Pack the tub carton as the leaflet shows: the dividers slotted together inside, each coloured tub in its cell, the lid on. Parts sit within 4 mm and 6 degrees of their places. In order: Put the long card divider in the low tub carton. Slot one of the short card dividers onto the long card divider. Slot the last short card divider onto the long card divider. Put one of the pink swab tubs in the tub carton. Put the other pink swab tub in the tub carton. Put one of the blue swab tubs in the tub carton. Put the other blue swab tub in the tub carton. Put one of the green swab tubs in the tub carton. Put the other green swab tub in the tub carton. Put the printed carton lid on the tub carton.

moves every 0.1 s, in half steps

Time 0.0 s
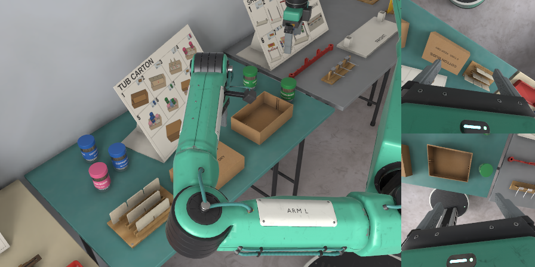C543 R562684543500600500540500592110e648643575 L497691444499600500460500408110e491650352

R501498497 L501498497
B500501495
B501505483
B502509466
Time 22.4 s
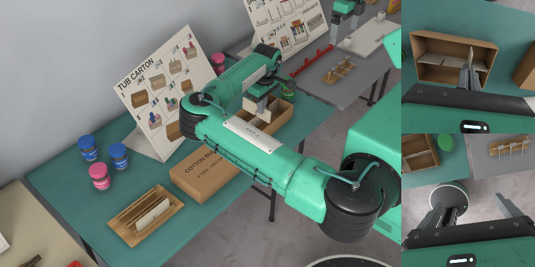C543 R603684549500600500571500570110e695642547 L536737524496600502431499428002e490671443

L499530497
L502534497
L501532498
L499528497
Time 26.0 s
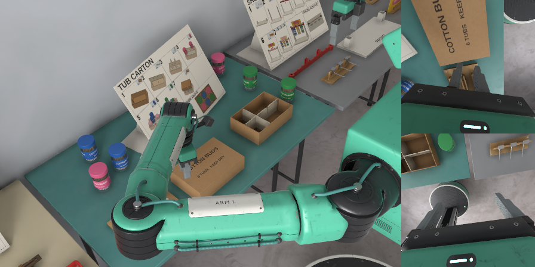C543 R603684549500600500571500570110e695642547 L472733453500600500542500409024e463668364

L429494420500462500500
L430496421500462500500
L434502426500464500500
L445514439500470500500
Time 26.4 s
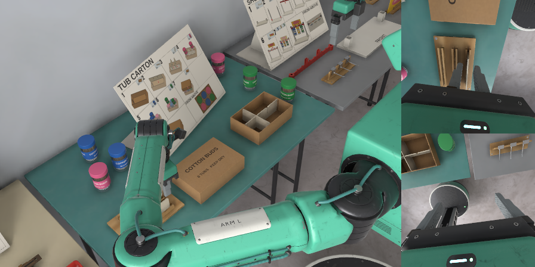C543 R603684549500600500571500570110e695643547 L458733438500600500564500423024e466669347

L462522457500476500500
L480522477500486500500
L492510490499494502500
hold
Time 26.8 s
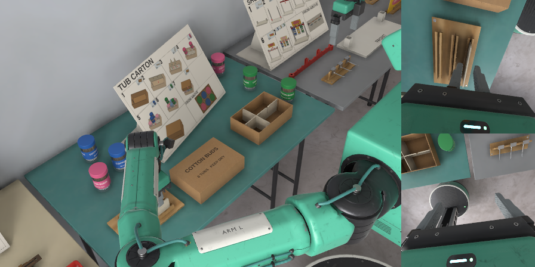C543 R603684549500600500571500570110e695643547 L454737433500600500571500430024e467671342

hold
hold
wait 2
L503498502
hold
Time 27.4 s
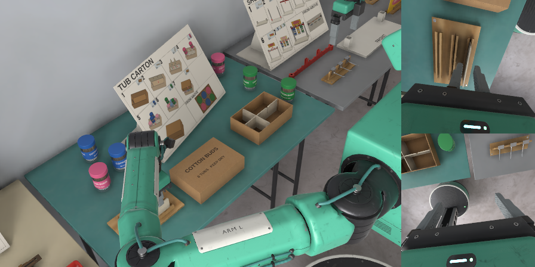C543 R603684549500600500571500571110e695643547 L454737433500600500571500429024e467671342

hold
hold
L501512498
L501526498503500499500
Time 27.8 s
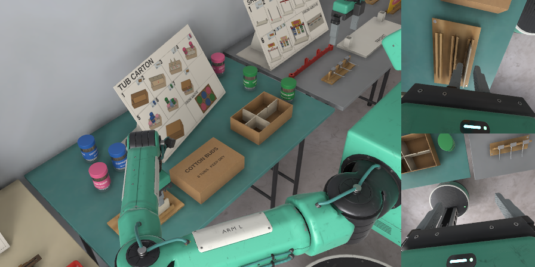C543 R603684549500600500571500570110e695643547 L454738434500600500571500429024e467672342

L501538498
L501544498e497508508
L501538498
L501524498
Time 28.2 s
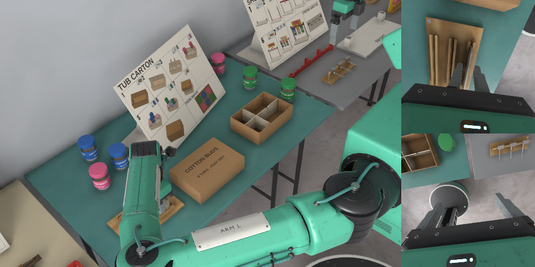C543 R603684549500600500571500571110e695642547 L454746434500600501571500429024e467673343

L501510498
hold
hold
L501498498500500500476
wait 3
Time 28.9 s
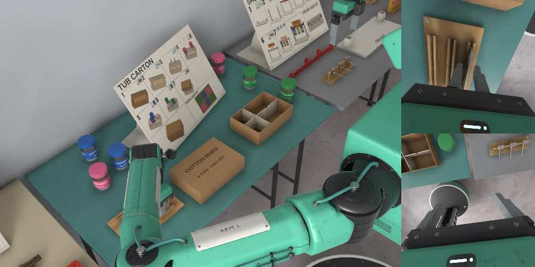C543 R603684549500600500571500570110e695642547 L454748434500600501571500429024e467674343

hold
hold
hold
hold
L503486499
